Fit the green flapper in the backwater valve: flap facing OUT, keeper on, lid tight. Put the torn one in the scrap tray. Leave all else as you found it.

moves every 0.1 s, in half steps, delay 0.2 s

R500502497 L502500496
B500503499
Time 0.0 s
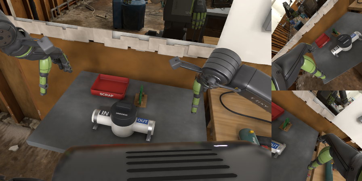C541 R557602364500600501533499594096t515488623i521606624m504606625r487607622l472604602e610578299 L446586362500600499467499405096t515512623i521394624m504394625r487393622l472396602e388579299

B501511496
B502523492
R496500501 L494506502 B502534488
B503543485
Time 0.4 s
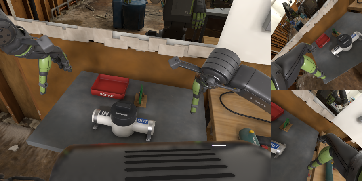C541 R556602364499600501534499594096t515488623i521606624m504606625r487607622l472604602e609578300 L446586363500600500467499406096t515512623i521394624m504394625r487393622l472396602e386579301

B504550482
B504555480
B504556479
B506555479
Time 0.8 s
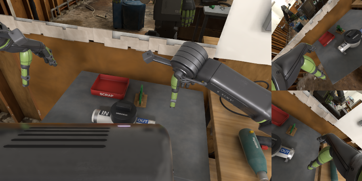C541 R539601369501600501538498593096t515488623i521606624m504606625r487607622l472604602e595578302 L428587373502600500462500407096t515512623i521394624m504394625r487393622l472396602e373578313

B505553481
B503548483
B502541486
B502532489
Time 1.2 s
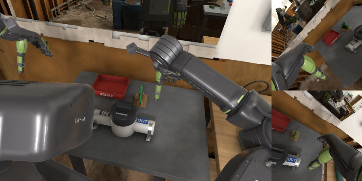C541 R529602378500600501544499590096t515488623i521606624m504606625r487607622l472604602e580579303 L419587388500600499456499410096t515512623i521394624m504394625r487393622l472396602e357572330

B502522492
B501511496
hold
L505492496
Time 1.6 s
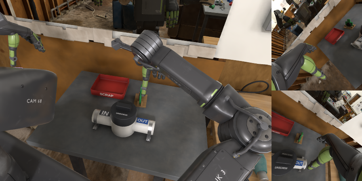C541 R520602382500600501547499588096t515488623i521606624m504606625r487607622l472604602e569579306 L411587396500600499454499411096t515512623i521394624m504394625r487393622l472396602e346572341

L500494497
hold
hold
hold
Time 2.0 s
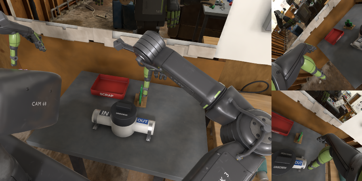C541 R521602381500600501547499588096t515488623i521606624m504606625r487607622l472604602e569579306 L412586395500600499454499411096t515512623i521394624m504394625r487393622l472396602e346572341

hold
hold
R500502494 L505500496500500500500
Le487536501
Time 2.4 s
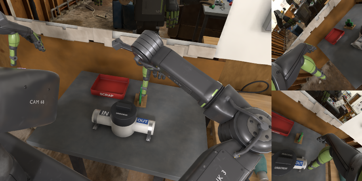C541 R521602382500600501547499588096t515488623i521606624m504606625r487607622l472604602e568579307 L411587396500600499454499411096t515512623i521394624m504394625r487393622l472396602e346573341

R500502497 Le487522488
Le487514482
L504494499e487512482
Le487510479
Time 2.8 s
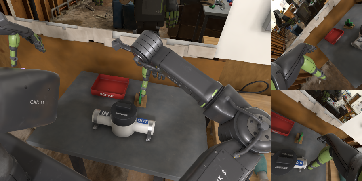C541 R520602382500600501546499589096t515488623i521606624m504606625r487607622l472604602e568579307 L411587396500600498454499411096t515512623i521394624m504394625r487393622l472396602e345570339

R503502497 L503498500t500498501i500502501m500502500r500502500l500502501e487508476
R509504486500496500500 L501514502502504499500t500489501i500512501m500512500r500512500l500509505e479536491
R522508470500488500500 L498536504502512499500t500489501m500512500r500512500l500508504e471572512
R531514457500482500500 L498558507500520500500t500487500i500512500m500512500r500512500l501507503e466600525
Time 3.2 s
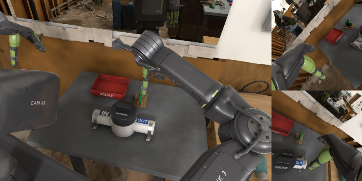C541 R521602381500600501546499589096t515488623i521606624m504606625r487607622l472604602e568579307 L412588396500600499453499412096t515511624i521396625m504395625r487395622l472397603e346563332

R538516449500478500500 L504570510500524500500t500488500i500511500m500512500r500512500l501511503e470606526
R541516446500476500500 L509576508500526500500t500487500i500512500m500512500r500512500l500513502e475596517
R548520437498472501500 L512590505501530502500t500486500i500511500m500512500r500512500l499511500e478588506
R559524422498466501500 L515608505501534502500t500488500i500511500m500512500r500512500
